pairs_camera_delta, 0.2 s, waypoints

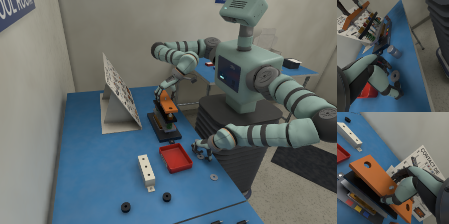R -14 -61 949, -10 82 56, -95 10 -31, 49, tips 14 8 105, 18 70 105, 3 70 106. L 139 193 871, -7 84 53, 76 39 -51, 26, tips 13 -13 90, 13 -66 92, 5 -36 63. Base. Camera 619, 7 -84 -53

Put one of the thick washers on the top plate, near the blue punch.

R: position x=-2 y=+15 z=+9 rotation rx=+0.1 ry=+0.0 rz=+0.1 grip=-15 thumb thumb_x=+3 thumb_y=+41 thumb_z=-13 index index_x=+0 index_y=-27 index_z=-6 middle middle_x=+1 middle_y=-15 middle_z=-4 | L: position x=-1 y=+6 z=+3 rotation rx=-0.1 ry=+0.0 rz=+0.0 grip=+1 thumb thumb_x=+0 thumb_y=+1 thumb_z=+0 index index_x=-1 index_y=+0 index_z=+0 middle middle_x=+0 middle_y=+0 middle_z=+1 | base forward=+0 left=+0 turn_left=+0.0
